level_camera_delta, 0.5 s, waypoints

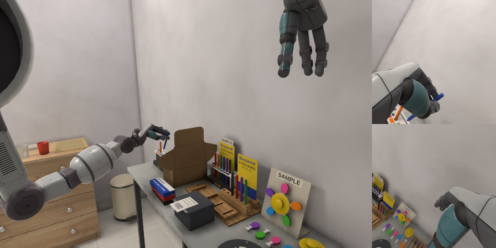R 253 -5 511, 0 100 0, 76 0 65, 119, tips 21 -14 152, 30 130 154, 6 130 155. L -122 327 1205, 90 35 28, 11 43 -90, 5, tips 21 -46 153, 29 -70 155, 6 -72 154. Base. Camera 542, -1 21 98, 100 4 0

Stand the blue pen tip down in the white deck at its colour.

R500500500 L471496542459467459495t501490497i500507497m500503499 B500500500
